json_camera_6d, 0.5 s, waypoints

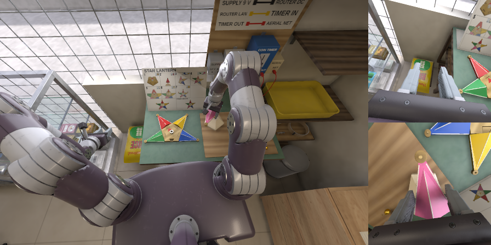R 160 -51 876, 1 50 87, -90 -36 22, 64. L -417 45 764, -6 -36 93, 100 -6 3, 40. Base. Camera 884, 0 -50 -86
{"right": {"position": [0.160, -0.051, 0.876], "rotation": [-0.426, 0.788, -0.444, -0.905, -0.365, 0.220], "gripper": 0.064}, "left": {"position": [-0.417, 0.045, 0.764], "rotation": [-0.047, -0.931, -0.363, 0.997, -0.064, 0.035], "gripper": 0.040}, "base": [0.000, 0.000, 0.000]}

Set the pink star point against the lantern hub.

{"right": {"position": [-0.007, 0.051, 0.877], "rotation": [-0.254, 0.837, -0.484, -0.967, -0.220, 0.127], "gripper": 0.062}, "left": {"position": [-0.417, 0.045, 0.765], "rotation": [-0.047, -0.931, -0.363, 0.997, -0.063, 0.034], "gripper": 0.040}, "base": [0.000, 0.000, 0.000]}
